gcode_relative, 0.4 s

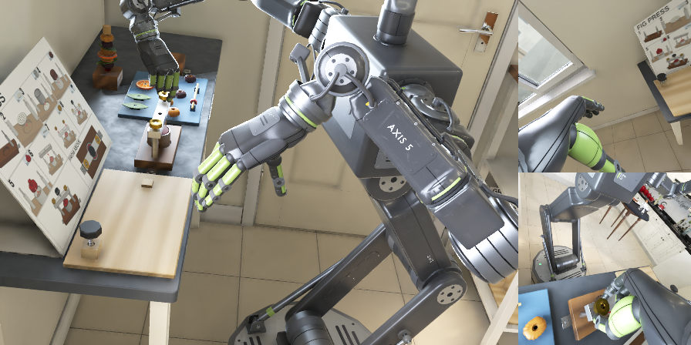R 416 -325 123, -1 -3 -100, -46 89 -2, 14, tips 15 27 124, 15 66 125, 7 45 63, -10 43 56, -22 41 51. L 407 358 325, 0 -1 -100, -100 0 0, 96, tips 15 12 123, 21 -106 124, 4 -106 125, -13 -107 122, -28 -104 102. Base. Camera 613 987 806, -28 -78 -56, -96 26 13

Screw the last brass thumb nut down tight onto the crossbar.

T1 G91 G1 X0.2 Y0.1 Z-0.4 A-0.1 B-0.4 C-46.2 S0.3
T1 M100 (thumb) -0.3 -1.6 0.9
T1 M100 (index) 0.4 -1.3 0.1
T2 G91 G1 X-0.2 Y-0.4 Z0.2
